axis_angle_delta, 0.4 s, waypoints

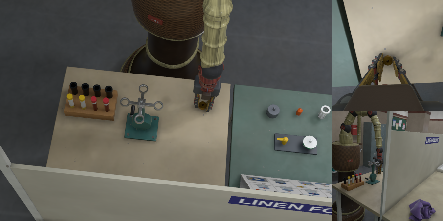R 382 303 23, 0 0 -100, 35 -94 0, 28. Camera 1308 532 1908, -40 -16 -90, -45 89 4

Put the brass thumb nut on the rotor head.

position: 3.5 -3.1 12.3; rotation: 0.00 0.00 1.00 26.9; gripper: 1.8
